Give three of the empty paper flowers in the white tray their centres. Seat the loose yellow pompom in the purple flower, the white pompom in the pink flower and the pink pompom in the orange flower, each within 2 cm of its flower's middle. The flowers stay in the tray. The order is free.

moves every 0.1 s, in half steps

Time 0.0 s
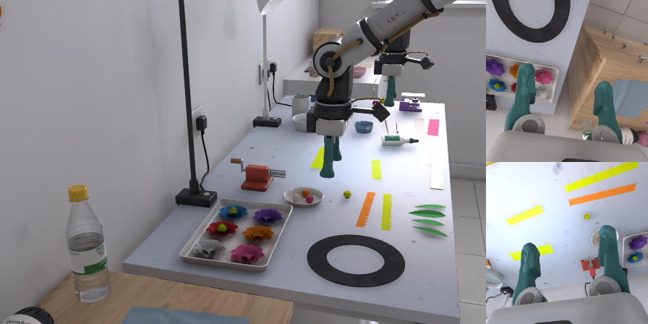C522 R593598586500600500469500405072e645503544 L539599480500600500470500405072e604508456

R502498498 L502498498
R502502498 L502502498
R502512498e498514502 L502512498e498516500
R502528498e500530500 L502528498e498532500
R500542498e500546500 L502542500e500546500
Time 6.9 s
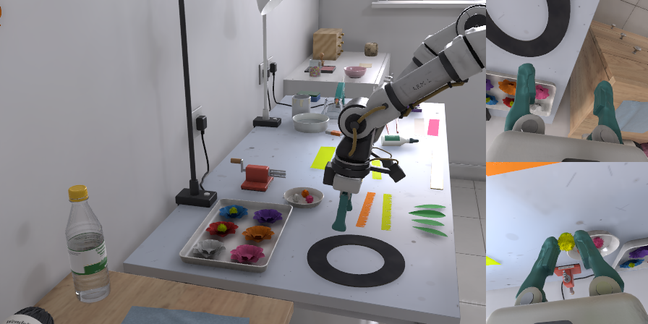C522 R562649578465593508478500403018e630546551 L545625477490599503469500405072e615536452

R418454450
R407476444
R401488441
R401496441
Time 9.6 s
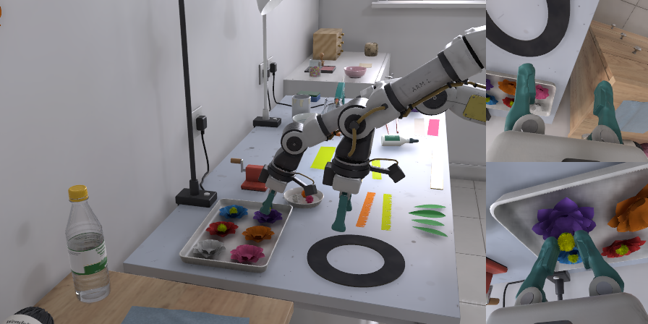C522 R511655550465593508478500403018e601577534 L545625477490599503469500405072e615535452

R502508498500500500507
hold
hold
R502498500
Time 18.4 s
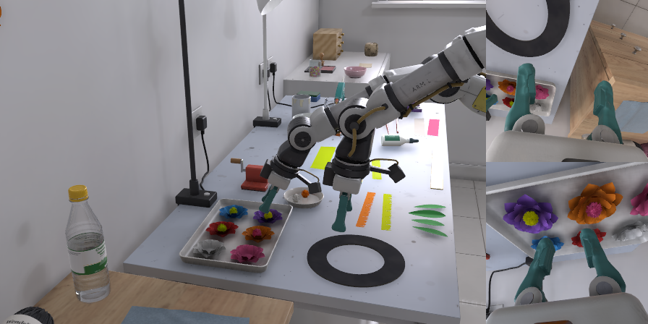C522 R510646537458591507483500401032e604569528 L545625477490599503469500405072e615535452

R562490600499464506500
R563496598499462506500
R563498598499462506500
R563500598499462508500
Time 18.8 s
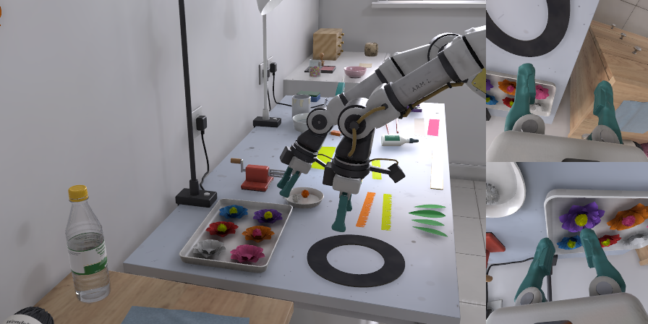C522 R523645558453588495511500401032e613560546 L545625477490599503469500405072e615535452

R559504595499466508500
R556508589497470506500
R544510571497478504500
R533508549498486502500
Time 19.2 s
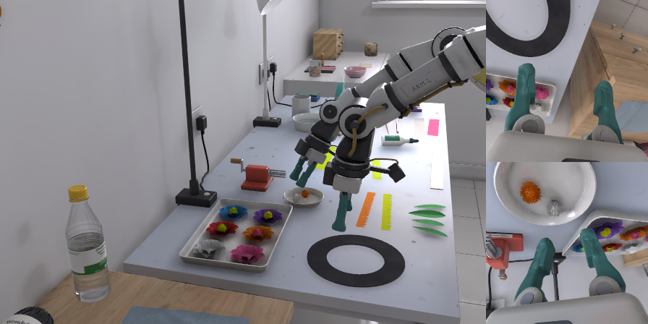C522 R532647574452587486528500404032e622560563 L545625478490599503469500405072e615535452

R517504525
hold
R502498500
hold
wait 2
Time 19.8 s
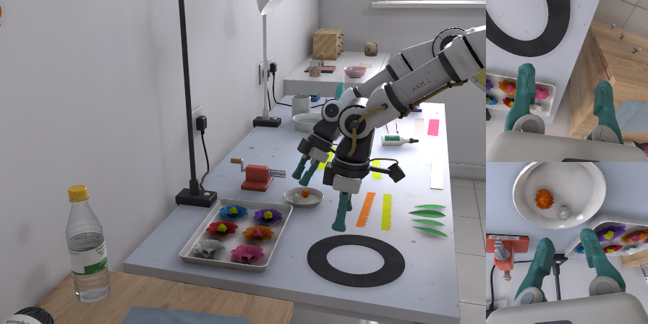C522 R534648576452586485530500404032e623561566 L545625477490599503469500405072e615535452

hold
R501498496
hold
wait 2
R494514497
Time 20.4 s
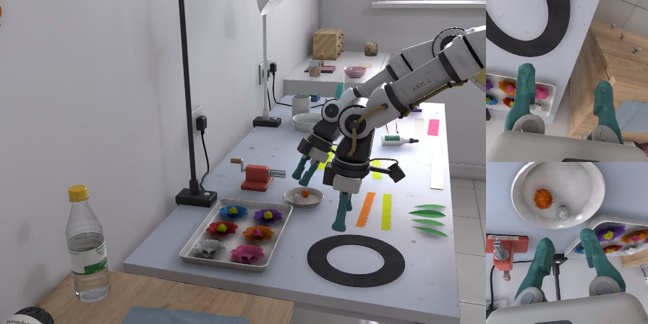C522 R534648576452587485530500404032e623561566 L545625477490599503469500405072e615535452

R487534494
R485550492
R487554494
R494544497
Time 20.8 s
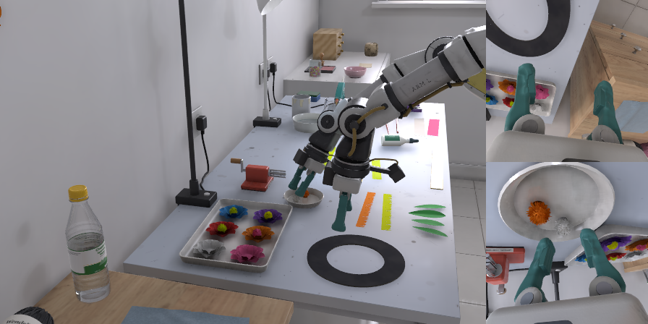C522 R531656575452587485530500404032e619567567 L545625477490599503469500405072e615535452

R498528498
R502512498
hold
hold
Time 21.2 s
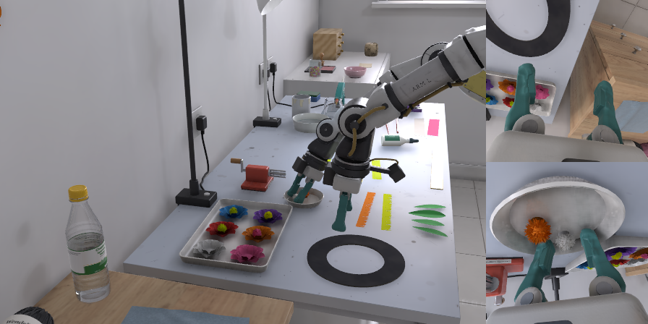C522 R531660575452586485530500404032e618570567 L545625477490599503469500405072e615535452

R502498500500500500483
hold
hold
hold
hold
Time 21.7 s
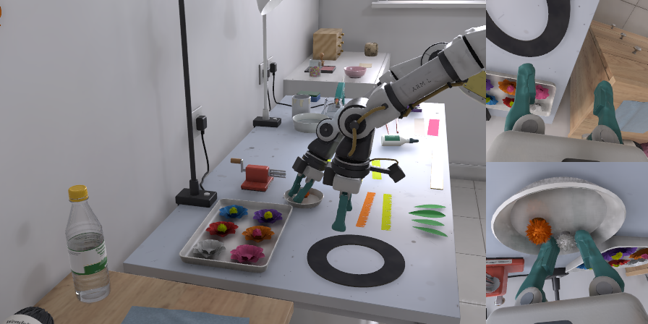C522 R531660575452587485530500404019e618570567 L545625477490599503469500405072e615535452

hold
hold
R502498498502500500495
hold
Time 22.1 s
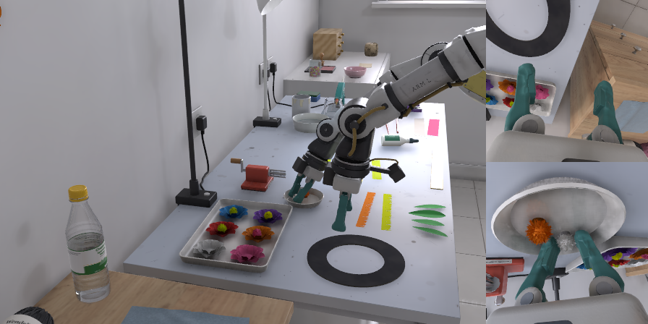C522 R531660575452587485530500404019e618570567 L545625477490599503469500405072e615535452

hold
hold
R500478498
R499458492
R492436475500502500500
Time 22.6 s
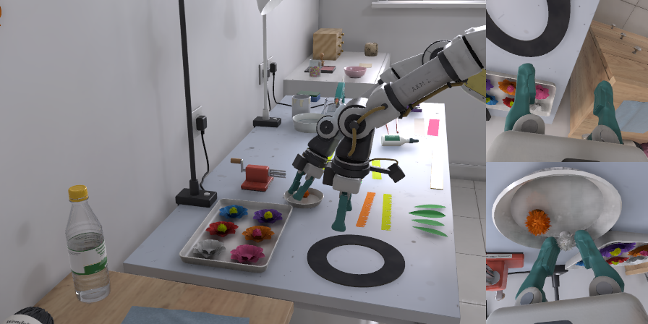C522 R530657574452587486530501404019e619567566 L545625477490599503469500405072e615535452

R482428453
R470436427500504502500
R461456407500506502500
R457478395500508502500
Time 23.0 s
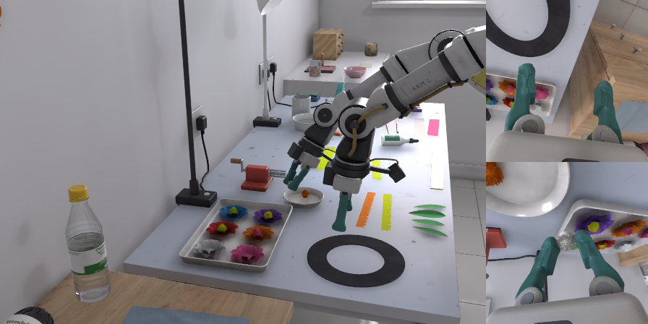C522 R525645562451586487527501404019e618561557 L545625477490599503469500405072e615535452

R455490392500508502500
R455496392499508504500
R455496392499508504500
R457498391497508504500
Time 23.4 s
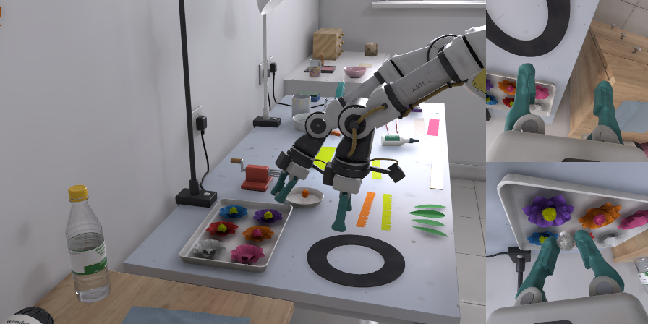C522 R516644542449586489522500402019e611562544 L545625477490599503469500405072e615535452

R457498393499508504500
R457498393499508504500
R457500393499508504500
R460502399499506504500
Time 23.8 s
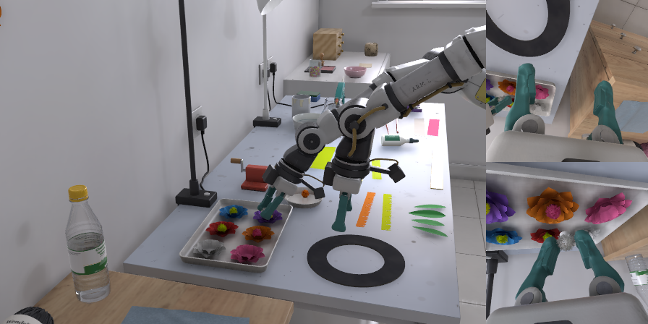C522 R507645521448585491516500401019e606567530 L545625477490599503469500405072e615535452

R463506408499506504500
R470508427
R479508449
R490504474
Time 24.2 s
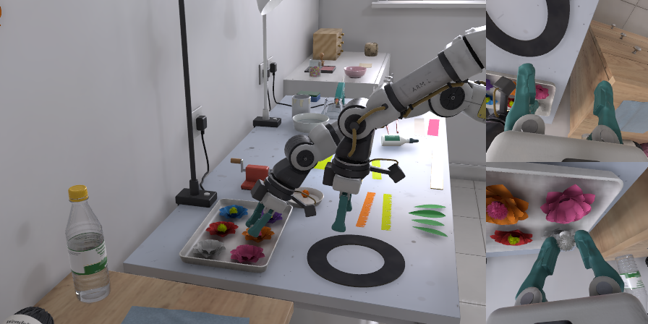C522 R501646506446584492514500401019e602576520 L545625477490599503469500405072e615535452

hold
hold
hold
hold
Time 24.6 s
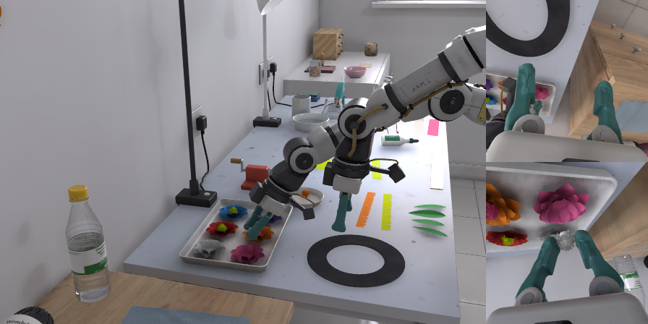C522 R500647505446584492514500401019e602577519 L545625477490599503469500405072e615535452

hold
R503498505
hold
hold
hold
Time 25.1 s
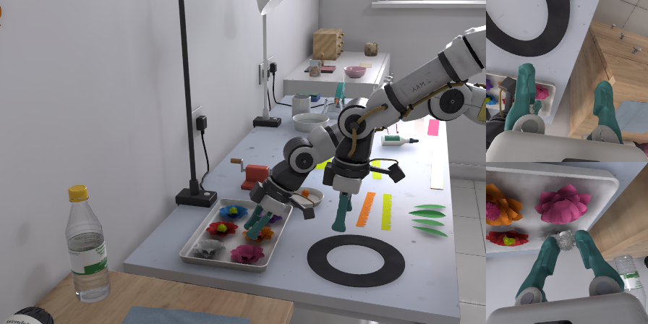C522 R500647506446584492514500401019e602576519 L545625477490599503469500405072e615535452

R496512499
R488526498
R486538498
R488538498
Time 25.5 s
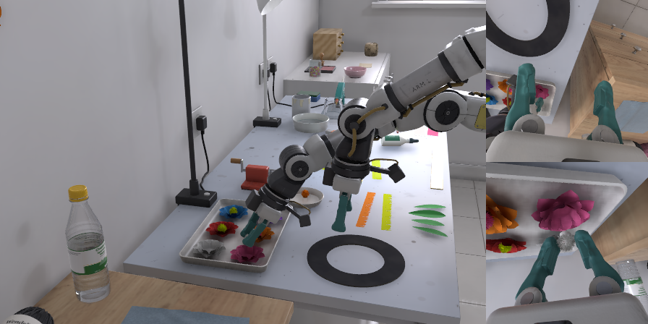C522 R498651505446584492514500401019e600582519 L545625477490599503469500405072e615535452

R496530499
R500520500500500500510
R502508500500500500507
hold
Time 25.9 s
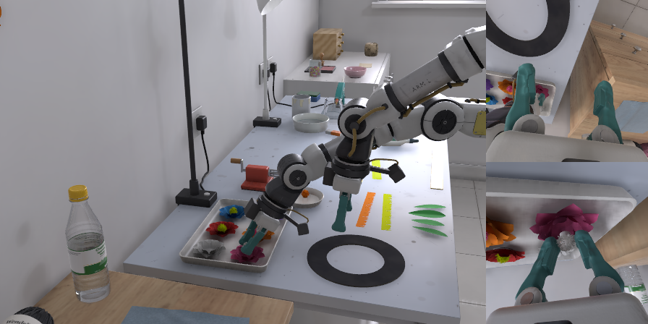C522 R497656505446584492514500401019e599587519 L545625477490599503469500405072e615535452

hold
hold
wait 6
R504498501
hold
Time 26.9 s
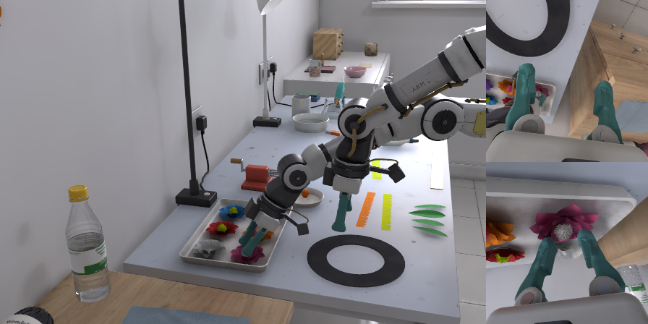C522 R497656505446584492514500401026e599587519 L545625477490599503469500405072e615535452

hold
hold
R504476501
R510454501500500500540
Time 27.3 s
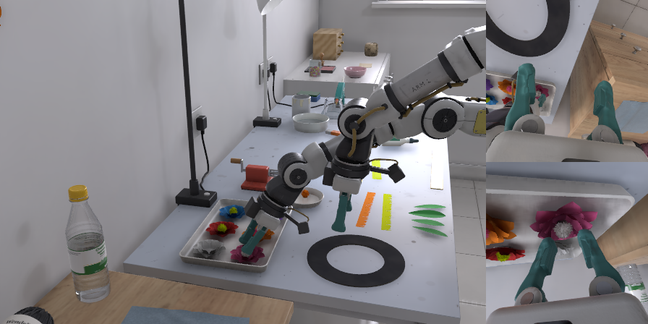C522 R498654505446584492514500401026e599586519 L545625477490599503469500405072e615535452

R528426504500500500540
R549416507500500500540
R569418510500500500538
R581430512
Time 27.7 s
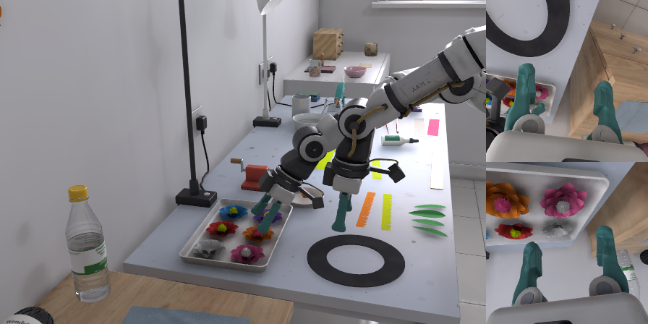C522 R507639506446584492514500401066e606568520 L545625477490599503469500405072e615535452

R573450511
R555466508
R532482505
hold
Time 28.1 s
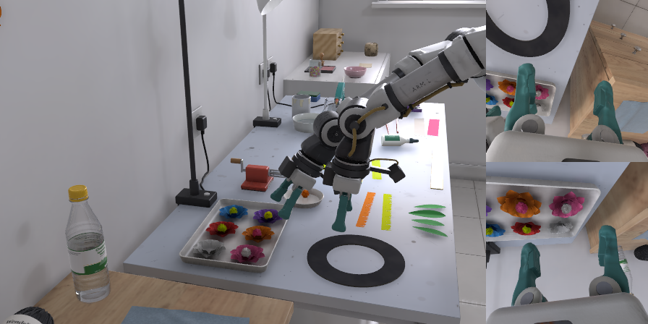C522 R516633508446584492514500401072e614555521 L545625477490599503469500405072e615536452

hold
hold
hold
hold
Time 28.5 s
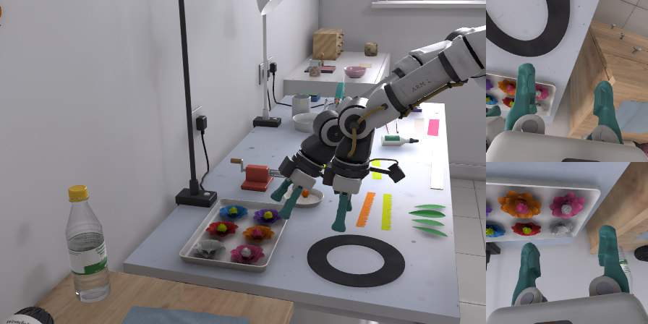C522 R516633508446584492514500401072e614555521 L545625477490599503469500405072e615536452

hold
hold
hold
hold
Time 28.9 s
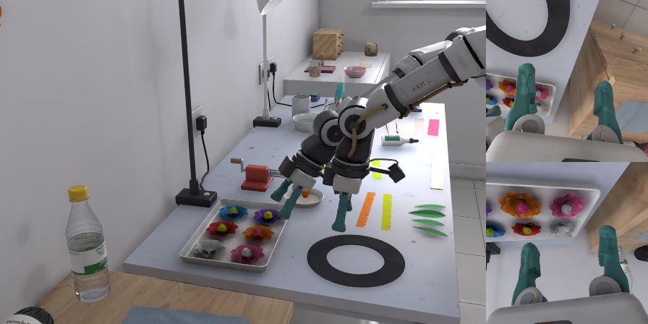C522 R516633508446584492514500401072e614555521 L545625477490599503469500405072e615536452

done
